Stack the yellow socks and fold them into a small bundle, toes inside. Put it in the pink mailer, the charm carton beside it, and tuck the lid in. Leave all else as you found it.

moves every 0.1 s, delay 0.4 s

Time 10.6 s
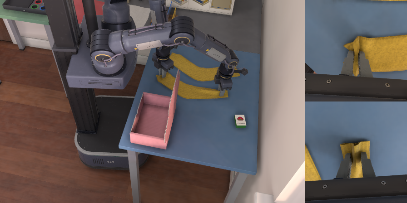C552 R585816512500600500509500400016e527706498 L513817542501600499564499423008e500683561

hold
hold
R500485502 L499485503
R501468505 L500468505
R503457510500499498500 L503458508e492470531
R506459516 L507460513500499500500
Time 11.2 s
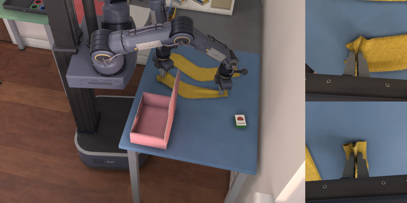C552 R585816512500600500510500400004e527706498 L513816542500600500564500423003e500683561

R513472528500498497500 L514473522500498500500
R520486540500498495500 L520488530500497501500
R521498544500498494500 L523499534
R522502545501497493500 L524503535500498500500
R519508541501497494500 L521508531500497499500
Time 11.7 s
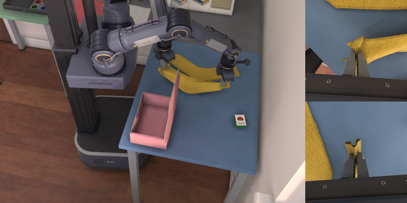C552 R586802516501600500510500401004e524697499 L515802545500600500565499424003e496672572

R517513535501498495500 L518513527
R514518528501499496500 L515518522501498500500
R511520522501499497500 L512521517
R507520517500499497500 L508520513
R505519513500499497500 L506517510500499499500
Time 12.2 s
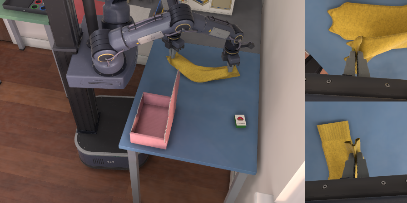C552 R597800537511599501515500401004e527703513 L527800561500600499568500427003e503671585

R504518509 L504514507
R502516505 L503512505
R500509502 L501507502
hold
R499499500
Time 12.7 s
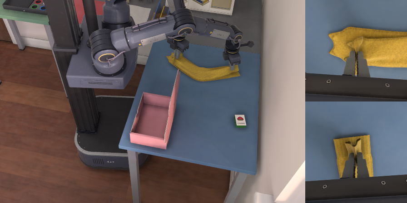C552 R603811549516599502517500401004e530715521 L533811570500600500570500428003e512678587

hold
R499500500500500500540 L499500500500500500540
R499500500500500500540 L499500500500500500540
R499499500500500500540 L499499500500501500540
R499499500500500500540 L500499500500500500540
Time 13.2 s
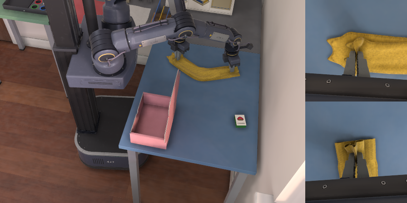C552 R604815550517599503517500401004e531719523 L534814572500600500570500429003e515681586

R499499500500500500538 L499499500500499500540
L499500500500499500540
R499497500 L499498500500500500540
R499487500 L499488500499500500540
R499476500 L497478502499500499538
R499468500 L493478506497500497500
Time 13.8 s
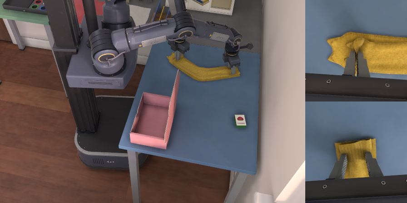C552 R604815551517599503517500401044e531720523 L534814572500600500570500429003e515681586

R498466500 L489485509496500496500
R499468500 L492492507497500497500
R499475500
R499486500 L499500500
R499495500
